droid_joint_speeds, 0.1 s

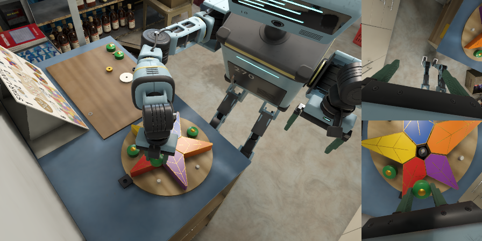R joints 130 11 -91 58 -84 94 20, 637 -83 94, -1 0 -100, -45 89 0, 43. L joints 157 57 -89 122 -58 104 -111, 377 251 238, 0 0 -100, 0 -100 0, 110. Torso joints 326. Base. Camera 934 151 784, -53 -30 -79, -59 80 9

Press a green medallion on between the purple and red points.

[-0.13, -0.49, -0.04, -0.81, -0.06, -0.09, -0.26, 0.70, 0.00, -0.01, 0.00, 0.00, 0.00, 0.00, 0.01, 0.00, 0.000, 0.000, 0.000, 0.00]
